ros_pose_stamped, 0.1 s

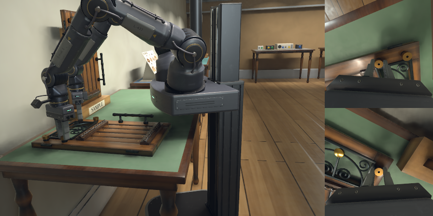R 514 -86 46, 0 0 -100, 15 -99 0, 23. L 537 171 46, 0 0 -100, 71 -70 0, 24. Base. Camera 300 1126 385, -14 -95 -26, -99 16 -4
right_pose: {position: {x: 0.5141, y: -0.0860, z: 0.0460}, orientation: {x: -0.997, y: -0.074, z: 0.001, w: 0.000}}
right_gripper: {position: 0.0232}
left_pose: {position: {x: 0.5368, y: 0.1708, z: 0.0463}, orientation: {x: -0.922, y: -0.387, z: -0.001, w: 0.000}}
left_gripper: {position: 0.0242}
base: {forward: 0.0000, left: 0.0000, turn_left: 0.000}

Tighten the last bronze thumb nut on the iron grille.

right_pose: {position: {x: 0.5140, y: -0.0855, z: 0.0473}, orientation: {x: -0.997, y: -0.075, z: 0.001, w: 0.000}}
right_gripper: {position: 0.0342}
left_pose: {position: {x: 0.5362, y: 0.1692, z: 0.0483}, orientation: {x: -0.922, y: -0.387, z: 0.000, w: -0.002}}
left_gripper: {position: 0.0342}
